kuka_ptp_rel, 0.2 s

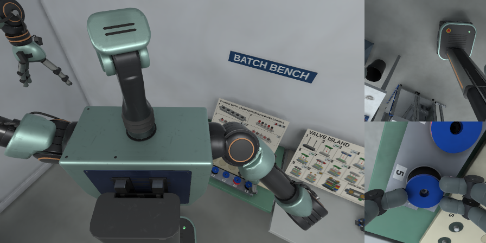R joints -35 47 96 43 -61 6, 224 -468 841, -2 -1 -100, 100 -1 -2, 31, tips 0 -26 130, 12 21 131, -12 22 131. L joints 18 131 117 -46 90 -70, 338 392 1446, 0 0 -100, 0 -100 0, 126, tips 0 75 145, 12 -74 147, -12 -74 147. Torso joints 903. Base. Camera -235 -92 1882, 66 0 -75, 0 -100 1

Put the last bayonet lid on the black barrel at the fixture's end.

R: GRIP(33.5)
R: SET_thumb({thumb_x 0.0, thumb_y -8.1, thumb_z 2.6})
R: SET_index({index_x 0.0, index_y 6.5, index_z 1.6})
R: SET_middle({middle_x 0.0, middle_y 6.5, middle_z 1.6})
